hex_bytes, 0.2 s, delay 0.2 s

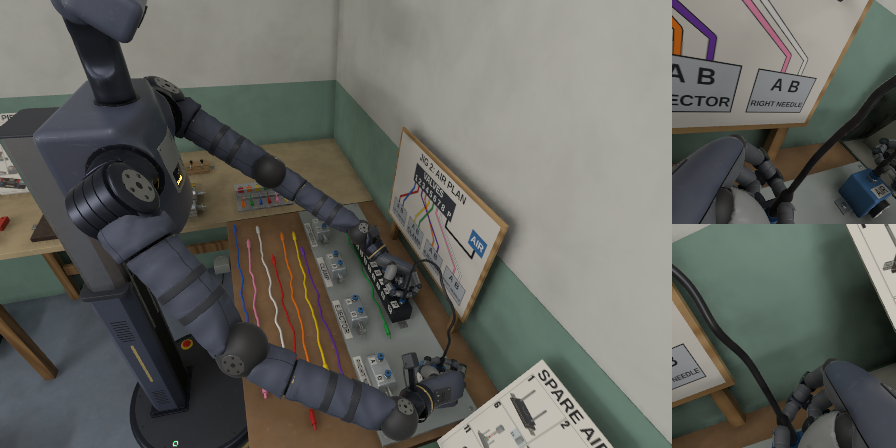R 274 754 441, 15 49 86, 99 -9 -13, 0, tips 20 37 106, 18 57 108, 7 45 63, -10 43 56, -22 42 51. L 216 752 613, 7 55 -83, -100 -1 -9, 0, tips 20 -36 104, 19 -56 108, 7 -45 63, -10 -43 56, -22 -42 51. Base. Camera 843, 3 63 78, 100 -4 0

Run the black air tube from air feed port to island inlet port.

82D8057EE7F98047F7FFF8008008008008008008008008008008008008008008007E280D80C80F7FA816FFF7FE80A80C800800800800800800800800800800800800800800800
